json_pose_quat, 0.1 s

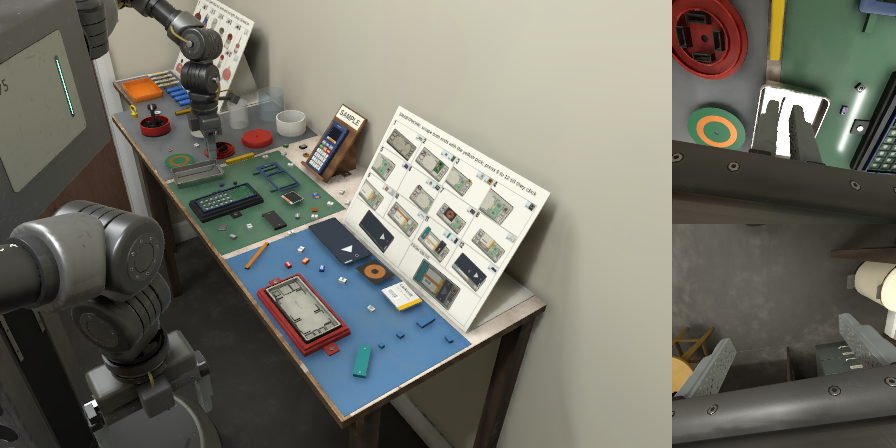R 400 -329 178, 0 0 -100, 73 69 0, 110. L 178 553 56, 0 0 -100, 54 -84 0, 13. Base. Camera 666 -714 797, -10 80 -60, 99 12 0
{"right": {"position": [0.400, -0.329, 0.178], "rotation": [0.001, -0.397, -0.918, -0.001], "gripper": 0.110}, "left": {"position": [0.178, 0.553, 0.056], "rotation": [0.002, 0.959, 0.283, 0.001], "gripper": 0.013}, "base": [0.000, 0.000, 0.000]}

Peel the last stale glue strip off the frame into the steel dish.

{"left": {"position": [0.182, 0.552, 0.060], "rotation": [0.002, 0.961, 0.277, 0.001]}}
